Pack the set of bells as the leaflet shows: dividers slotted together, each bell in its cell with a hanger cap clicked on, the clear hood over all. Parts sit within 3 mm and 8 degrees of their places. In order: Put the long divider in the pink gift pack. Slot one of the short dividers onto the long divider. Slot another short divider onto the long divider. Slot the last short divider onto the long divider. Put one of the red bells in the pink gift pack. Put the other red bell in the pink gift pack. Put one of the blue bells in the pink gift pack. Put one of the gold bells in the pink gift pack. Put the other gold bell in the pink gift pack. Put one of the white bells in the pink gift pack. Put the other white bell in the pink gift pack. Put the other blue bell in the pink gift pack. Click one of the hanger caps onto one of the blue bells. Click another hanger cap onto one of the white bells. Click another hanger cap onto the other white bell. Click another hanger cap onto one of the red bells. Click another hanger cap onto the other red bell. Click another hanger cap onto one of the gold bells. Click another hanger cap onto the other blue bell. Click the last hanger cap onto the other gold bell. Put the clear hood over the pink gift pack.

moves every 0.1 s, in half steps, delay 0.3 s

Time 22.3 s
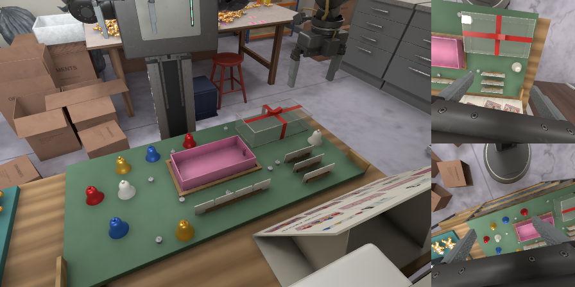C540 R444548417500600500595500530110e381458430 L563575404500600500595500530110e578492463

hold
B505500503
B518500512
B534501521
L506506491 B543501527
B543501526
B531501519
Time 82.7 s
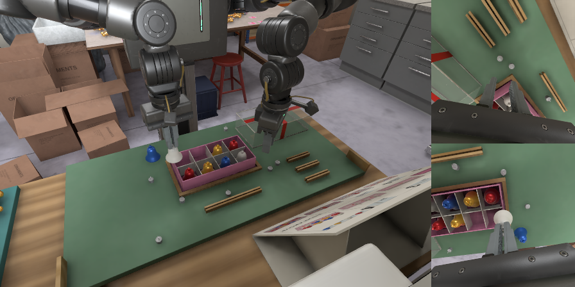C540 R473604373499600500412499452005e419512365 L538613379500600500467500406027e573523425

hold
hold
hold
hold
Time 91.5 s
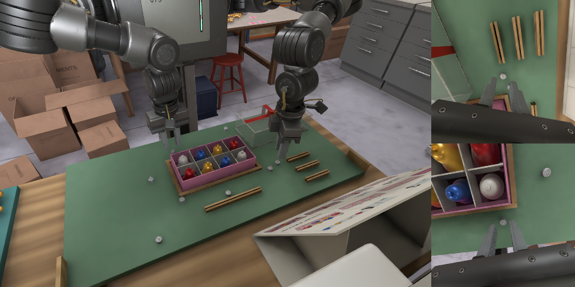C540 R466624390500600500413500451026e420527362 L545617379500600500498500400027e575525426

hold
R500500500
R500500500500500500474
hold
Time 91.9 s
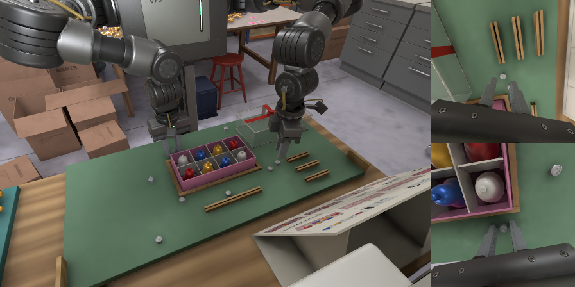C540 R466628390500600500413500451026e421530361 L545617379500600500498500400027e575525426

hold
hold
hold
hold
R504482499
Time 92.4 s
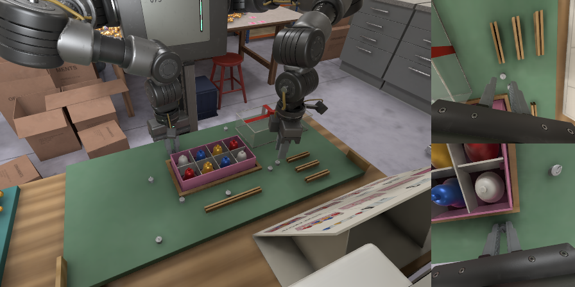C540 R466628390500600500413500451013e421530361 L545617379500600500498500400027e575525426

R509450496
R529428488
R556430475e529440518
R579444465
R585460463
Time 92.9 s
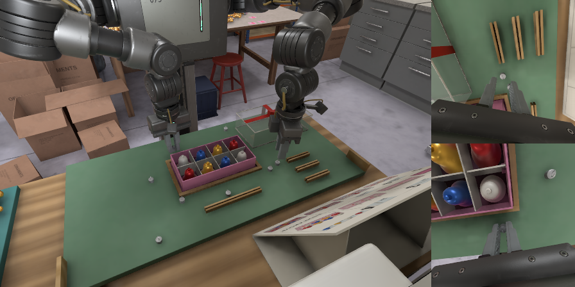C540 R468620389501600500413501451013e421523362 L545617379500600500498500400027e575525426

R576476467
R557494473498500500500
R536502483
R516504491
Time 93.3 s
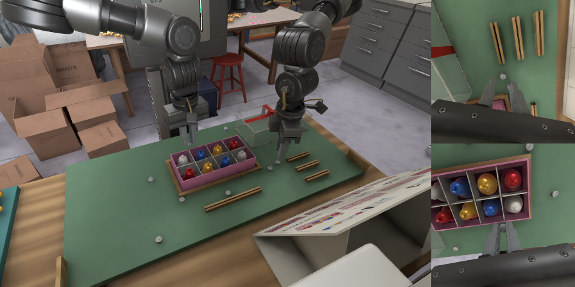C540 R483611382500600501413500451013e430517366 L545618379500600500498500400027e575525426

hold
hold
hold
R500508502
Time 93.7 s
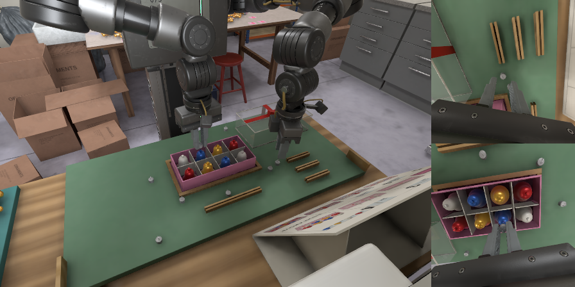C540 R488612380500600500413500451013e434517367 L545617379500600500498500400027e575525426

R502518502
R502524500
R500522500
R498514500
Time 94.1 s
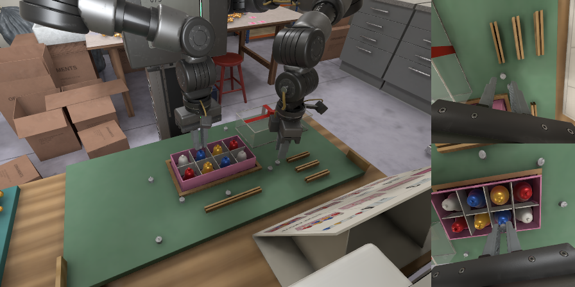C540 R488613380500600500413500451013e434519367 L545617379500600500498500400027e575525426

hold
R500500500
hold
hold
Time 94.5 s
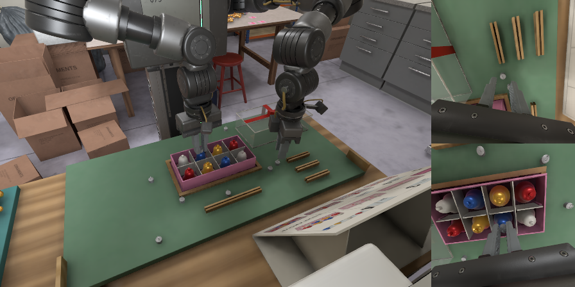C540 R488616380500600500413500451013e435521367 L545617379500600500498500400027e575525426

R500506500
R500512500
R500514500
R500516500
hold
R500510500
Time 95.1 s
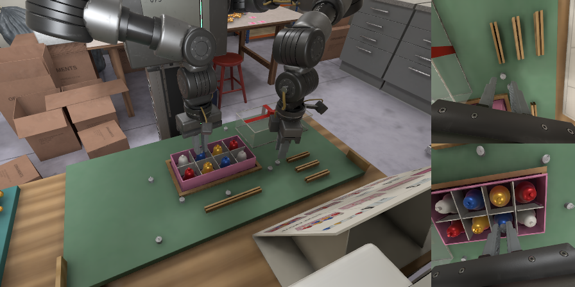C540 R488617380500600500413500452013e435521367 L545617379500600500498500400027e575525426

R500496500
R500480500
R500478500
R498484502
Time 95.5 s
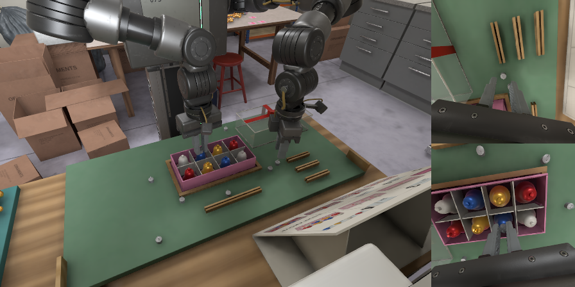C540 R488617380500600500413500451013e435521367 L545618379500600500498500400027e575525426

hold
hold
hold
R500508500 L498518500
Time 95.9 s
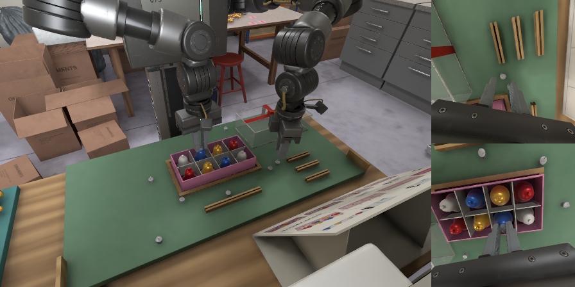C540 R488614380500600500413500451013e434519367 L545617379500600500498500400027e575525426

R500514500 L498534502
R500516500 L498546502
R500512500 L500544500
R500508500 L500534500
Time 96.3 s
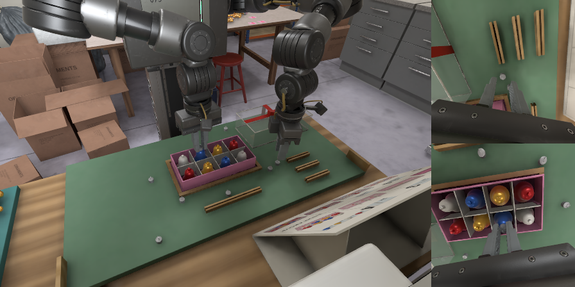C540 R488615380500600500413500451013e434520367 L545621379500600500498500400027e575527426

L500520500
L498508500
hold
L500500500
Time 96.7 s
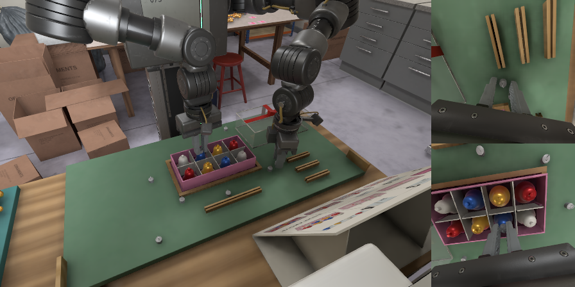C540 R488617380500600500413500451013e435521366 L545627379500600500498500400027e575532425

R500500502500500500513 L500500500500500502474
hold
hold
hold
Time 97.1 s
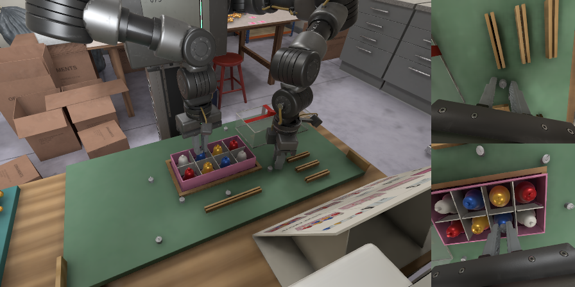C540 R488617380500600500413500451013e435521366 L545628379500600500498500400027e575533425

hold
hold
R500494500 L498496502
R500466500 L485472501500506498500
R495436497 L465446501498512498500
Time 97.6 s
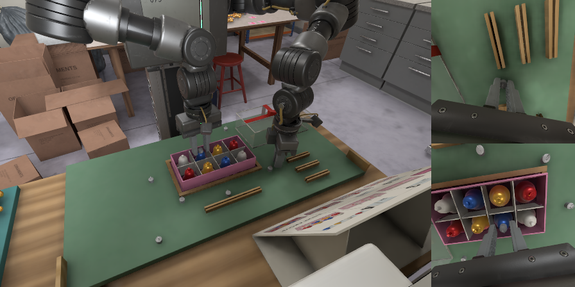C540 R488617380500600500413500451026e435522366 L545628379499600500498500400013e575533425

R474430486e465444503 L434434501498520500500
R448450475 L412442502500524500500
R423482459 L404450500502526500500
R408506450 L411458498502524500500e442466476
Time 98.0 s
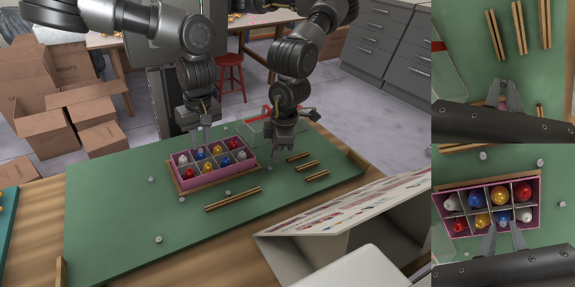C540 R487607379500600500413500451026e431515367 L539620379500600499491499400013e573527424

R403520447 L429476499502518500500e453476482
R404522449 L449492502500514500500
R413530455 L473502504
R426536462 L489500502
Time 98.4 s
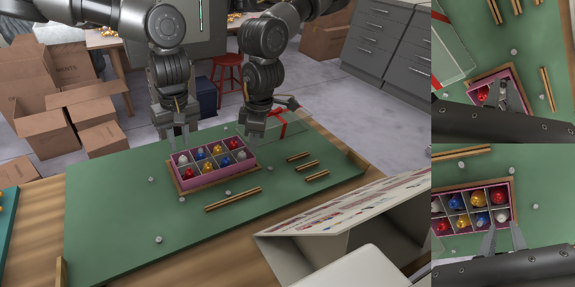C540 R470606370500600500413500452026e414513364 L522612379500600500476500403013e562521420

R450546473
R473546484e483526494
R489532494
L502500500
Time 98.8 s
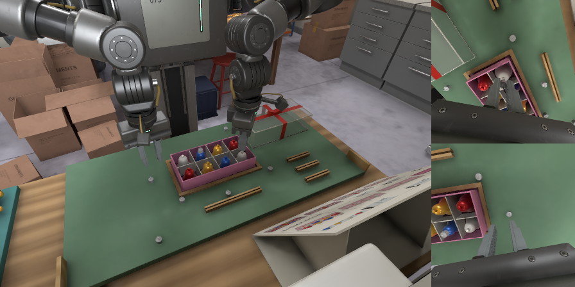C540 R455613363500600500413500452026e400519361 L518612379500600500473500404013e559521419

hold
hold
hold
L500508500
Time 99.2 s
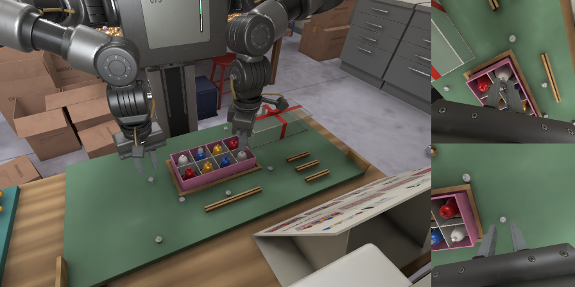C540 R454617362500600500413500451026e400521361 L518612379500600500473500404013e559521419

L500516500
L498522500
L498522500
L500514500
hold
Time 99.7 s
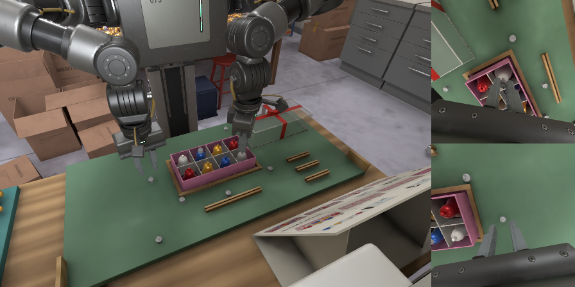C540 R454617362500600500413500451026e400520361 L518614379500600500473500404013e559523418

L500500500
hold
hold
L500506500
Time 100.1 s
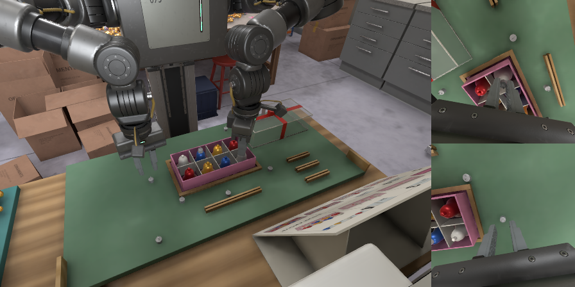C540 R454617362500600500413500451026e400520361 L518616379500600500473500404013e559524418

L500512500
L500514500
L500516502
L500514500
L500510500
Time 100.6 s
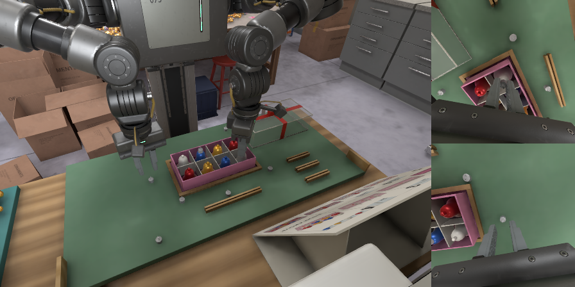C540 R454617362500600500413500451026e400520361 L518617379500600500473500404013e559525418

L500494500
L500478500
L500476500
hold
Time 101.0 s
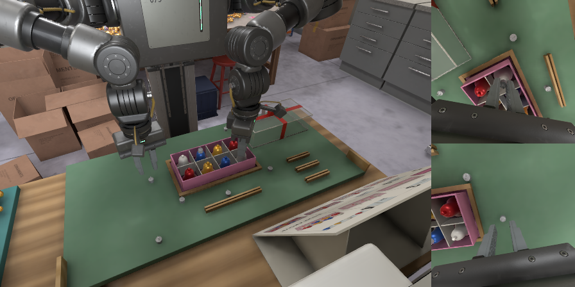C540 R454617362500600500413500451026e400521361 L518617379500600500473500404013e559525418

hold
hold
hold
R502518500 L502508500
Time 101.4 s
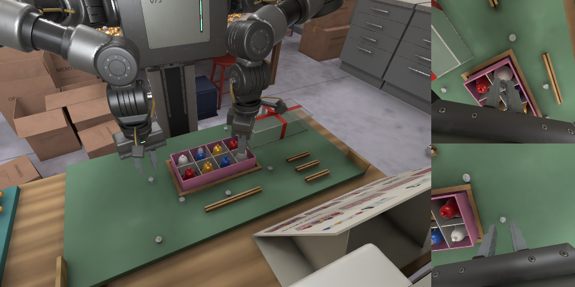C540 R454617362500600500413500451026e400520361 L518614379500600500473500404013e559523418

R502534500 L502514500
R502548502 L502516500
R500546500 L500512500
R500536500
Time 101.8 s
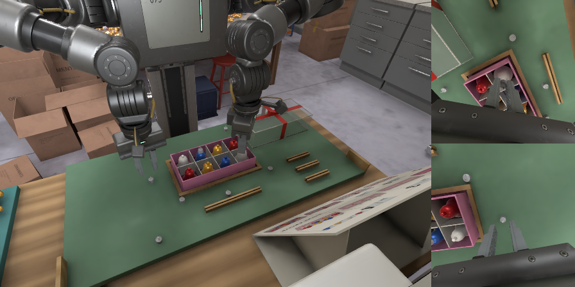C540 R454619362500600500413500452026e400523361 L518615379500600500473500404013e559524418

R500520500
R500508502 L500500500
hold
hold
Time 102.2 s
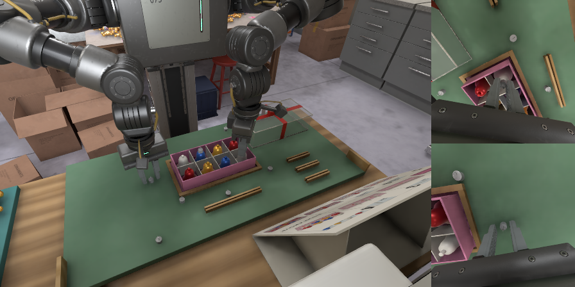C540 R454627362500600500413500452026e402528360 L518617379500600500473500404013e559525418

R500500500500500500474 L500500500500500500513
hold
hold
hold
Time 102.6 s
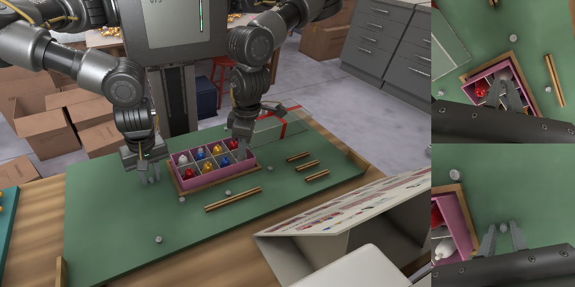C540 R454628362500600500413500451026e402528360 L518617379500600500473500404013e559525418

hold
hold
R502496500 L500494502
R513472507 L500462502e501468506
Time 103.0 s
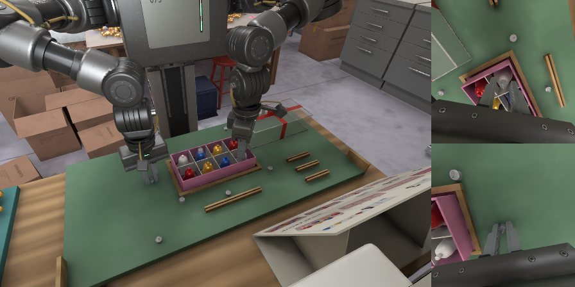C540 R454628362500600500413500451013e402528360 L518617379500600500473500404026e559525418

R527448516 L504434499e497434514
R551436531 L533448490500504500500e508440518
R569442543 L565486483500508500500
R577450545 L587524475500510500500
R573460540 L587542473500510500500
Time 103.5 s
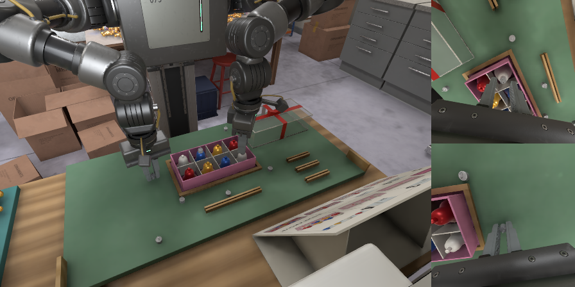C540 R458622364500600500413500452013e405523361 L518609379500600500473500404026e559516420

R557476532 L570548480500508500500
R540490525 L546540485500506500500
R521500515 L522524492500504500500
hold
